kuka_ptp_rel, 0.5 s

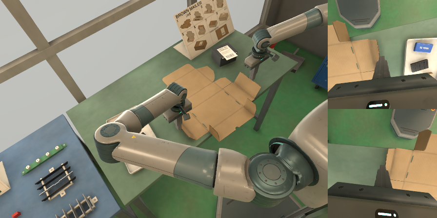R joints 91 48 -110 111 82 -73 62, 550 -272 931, 1 -4 -100, -6 100 -4, 0. L joints 89 45 -109 117 80 -75 77, 520 233 931, 0 4 -100, -6 100 4, 0. Torso joints 792. Base. Camera 21 477 1869, 55 -21 -81, -51 -85 -13

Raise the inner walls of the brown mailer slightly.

R: PTP_REL {A1 0.55, A2 -1.28, A3 -0.89, A4 -3.56, A5 -1.37, A6 -3.48, A7 -1.73}
R: GRIP(0.4)
L: PTP_REL {A1 0.65, A2 -0.13, A3 -0.80, A4 -3.16, A5 -0.20, A6 -3.26, A7 -2.87}
L: GRIP(0.3)
